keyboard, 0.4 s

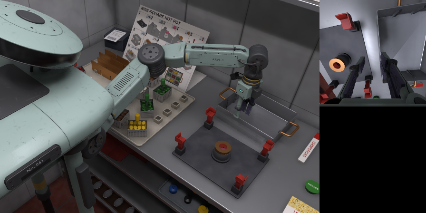R 353 814 900, -1 100 -1, 79 1 61, 41. Base. Camera 945, 3 66 75, 100 -4 0

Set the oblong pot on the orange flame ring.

> d18 f10 w10 q6
